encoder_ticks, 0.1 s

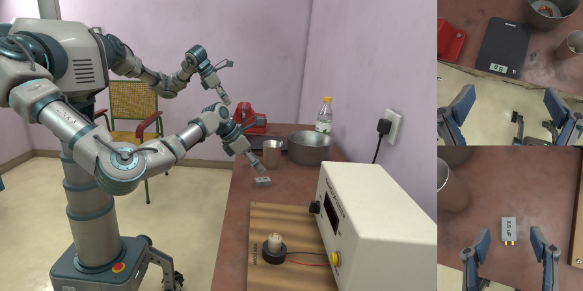R joints 54 15 -64 91 -157 75 47, 603 13 75, 61 17 -78, 28 -96 1, 60. L joints 33 52 -20 132 -139 103 52, 476 320 208, 56 11 -82, 19 -98 0, 96. Torso joints 337. Camera 569 -765 459, -11 92 -38, 99 12 0
2658,2216,1325,3078,260,2896,2585,60,2422,2639,1822,3550,468,3224,2639,96,337

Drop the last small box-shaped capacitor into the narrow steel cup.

2654,2207,1321,3054,252,2880,2585,60,2422,2639,1822,3549,468,3224,2639,96,337
